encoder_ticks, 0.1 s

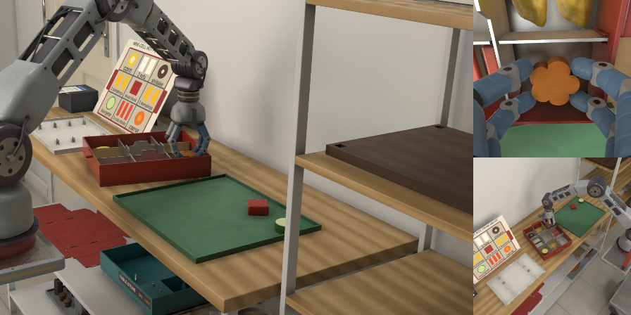R joints -21 44 83 0 54 35, 903 236 60, -1 0 -100, 97 -24 -1, 34, tips 19 -25 146, 18 26 146, -18 26 146, -18 -25 146. Torso joints 345. Base. Camera -50 -1326 657, 55 77 -31, 82 -57 4
1804,2544,2995,2049,2658,2449,34,19,-25,146,18,26,146,-18,26,146,-18,-25,146,345,0,0,2048

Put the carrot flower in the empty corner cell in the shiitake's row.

1804,2543,2996,2049,2657,2449,36,19,-26,146,18,27,146,-18,27,146,-18,-26,146,345,0,0,2048
